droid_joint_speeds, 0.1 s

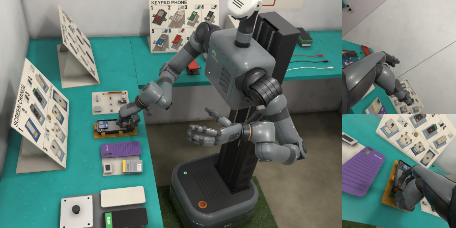R joints 26 22 -48 112 -1 -104 77, 521 -62 30, -2 1 -100, 92 -39 -2, 4, tips 17 31 108, 25 61 109, 6 44 72, -13 41 64. L joints -28 25 49 140 -82 44 -123, 392 318 380, 60 -79 10, -80 -60 -1, 96, tips 17 13 122, 29 -106 123, 6 -107 125, -18 -107 121. Torso joints 594. Base. Camera 855 1019 1164, -33 -66 -68, -92 39 7

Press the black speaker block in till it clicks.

[0.00, -0.01, 0.00, 0.07, -0.01, -0.08, -0.01, 0.95, 0.000, 0.000, 0.000, 0.000, 0.000, 0.000, 0.000, 0.001, 0.010, 0.000, 0.000, 0.000, 0.00, 0.00, 0.00, 0.00, 0.00, 0.00, 0.00, 0.00, 0.000, 0.000, 0.000, 0.000, 0.000, 0.000, 0.000, 0.000, 0.000, 0.000, 0.000, 0.000, 0.000, 0.000, 0.000, 0.00]
